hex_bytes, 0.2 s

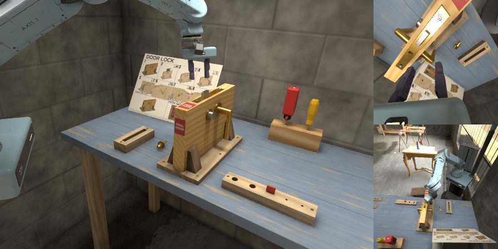R 32 203 816, 10 99 -12, -91 5 -40, 43. Base. Camera 486, 2 42 91, 100 -5 0

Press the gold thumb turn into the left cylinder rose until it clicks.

70E8D884773F928903668800800800
